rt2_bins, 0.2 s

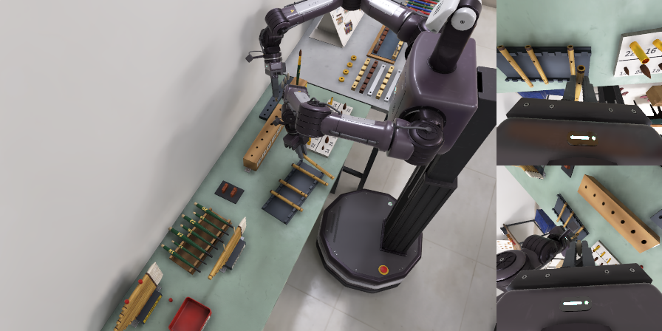R 551 -87 1049, -26 57 -78, 36 -70 -62, 10. L 405 43 875, -33 17 -93, -45 -89 0, 12. Base. Camera 331 986 2220, 17 -52 -84, -96 -27 -3

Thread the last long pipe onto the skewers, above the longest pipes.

0 113 148 129 146 136 128 254 137 138 153 118 108 95 254 128 128 128
